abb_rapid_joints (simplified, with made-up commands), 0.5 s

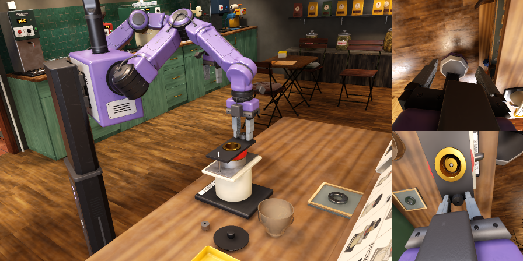R joints 125 -13 -67 118 84 -76 90, 330 -516 203, 0 0 -100, -33 94 0, 37. L joints 130 -7 29 64 5 -82 55, 586 35 254, 0 0 -100, 0 -100 0, 94. Torso joints 773. Base. Camera -288 -1295 633, 46 81 -38, 85 -52 -8
T_ROB_R: MoveAbsJ [125.3,-12.7,-67.3,117.7,84.3,-75.8,90.1], v10, fine, tool0;
T_ROB_R: g_MoveTo 37.1;
T_ROB_L: MoveAbsJ [130.3,-7.3,28.8,63.7,5.2,-82.3,54.8], v10, fine, tool0;
T_ROB_L: g_MoveTo 94.0;
Set_torso [773.3];
Set_base [0.0,0.0,0.0];

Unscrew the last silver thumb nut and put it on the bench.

T_ROB_R: MoveAbsJ [124.6,-13.0,-67.9,117.7,85.4,-76.6,138.0], v10, fine, tool0;
